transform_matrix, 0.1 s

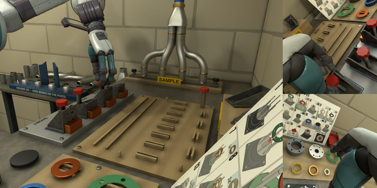R 691 -276 322, 0 0 -100, 95 -32 0, 119, tips 21 -14 152, 30 130 154, 6 130 155. L 654 261 104, 0 -1 -100, -89 45 0, 37, tips 21 -29 154, 34 -86 154, 9 -87 155. Base. Camera 1091 -311 295, -41 85 -33, 90 44 2
right matrix: 0.323 0.946 0.001 0.691 0.946 -0.323 0.002 -0.276 0.002 0.000 -1.000 0.322; gripper: 0.119; thumb: 0.021 -0.014 0.152; index: 0.030 0.130 0.154; middle: 0.006 0.130 0.155
left matrix: -0.453 -0.891 -0.005 0.654 -0.891 0.453 -0.011 0.261 0.012 -0.001 -1.000 0.104; gripper: 0.037; thumb: 0.021 -0.029 0.154; index: 0.034 -0.086 0.154; middle: 0.009 -0.087 0.155
base: 0.000 0.000 0.000

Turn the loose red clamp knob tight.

right matrix: 0.323 0.946 0.001 0.691 0.946 -0.323 0.001 -0.276 0.002 0.001 -1.000 0.322
left matrix: -0.212 -0.977 0.002 0.653 -0.977 0.212 0.001 0.261 -0.001 -0.002 -1.000 0.104; middle: 0.009 -0.086 0.155
